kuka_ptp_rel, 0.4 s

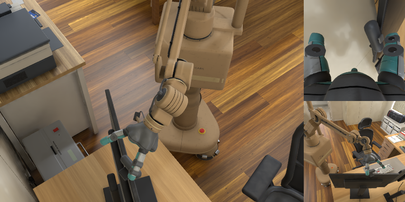R joints 3 48 105 -37 53 -69, 845 -153 1302, 57 -52 -64, 35 86 -38, 133, tips 0 -80 120, 70 40 119, -70 40 120. Torso joints 285. Camera 1296 5 2226, -58 -10 -81, -16 99 -1

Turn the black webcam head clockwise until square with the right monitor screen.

PTP_REL {A1 -1.65, A2 5.24, A3 -4.67, A4 -0.96, A5 0.97, A6 1.67}
